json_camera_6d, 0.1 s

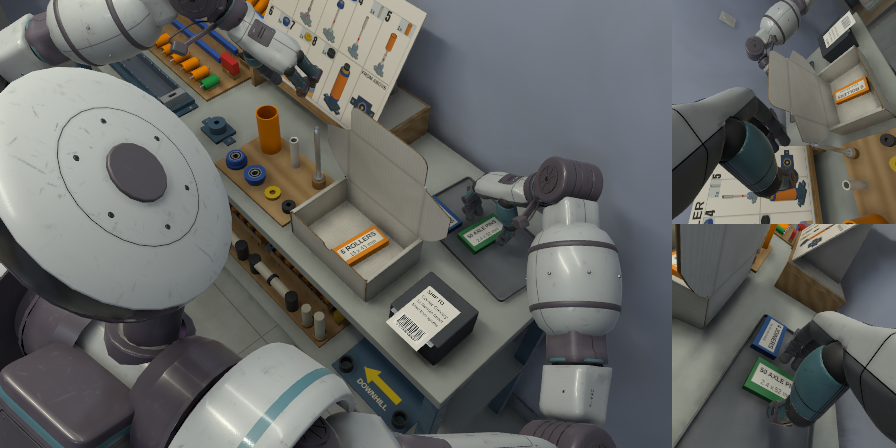R 311 1 1260, 1 61 79, -56 -65 51, 62, tips 21 17 153, 30 99 155, 6 99 155. L -90 -270 1165, 20 26 95, -89 -35 28, 36, tips 21 -30 153, 30 -86 154, 6 -86 154. Base. Camera 1895, 0 -61 -79
{"right": {"position": [0.311, 0.001, 1.260], "rotation": [-0.827, 0.449, -0.338, -0.562, -0.650, 0.513], "gripper": 0.062, "thumb": [0.021, 0.017, 0.153], "index": [0.030, 0.099, 0.155], "middle": [0.006, 0.099, 0.155]}, "left": {"position": [-0.090, -0.270, 1.165], "rotation": [-0.408, 0.899, -0.161, -0.891, -0.354, 0.284], "gripper": 0.036, "thumb": [0.021, -0.030, 0.153], "index": [0.030, -0.086, 0.154], "middle": [0.006, -0.086, 0.154]}, "base": [0.000, 0.000, 0.000]}

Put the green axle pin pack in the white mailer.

{"right": {"position": [0.311, 0.009, 1.270], "rotation": [-0.828, 0.449, -0.336, -0.561, -0.650, 0.512], "gripper": 0.062, "thumb": [0.021, 0.016, 0.153], "index": [0.030, 0.099, 0.154], "middle": [0.006, 0.099, 0.155]}, "left": {"position": [-0.090, -0.270, 1.165], "rotation": [-0.408, 0.899, -0.161, -0.891, -0.354, 0.284], "gripper": 0.036, "thumb": [0.022, -0.030, 0.153], "index": [0.030, -0.086, 0.154], "middle": [0.006, -0.085, 0.154]}, "base": [0.000, 0.000, 0.000]}
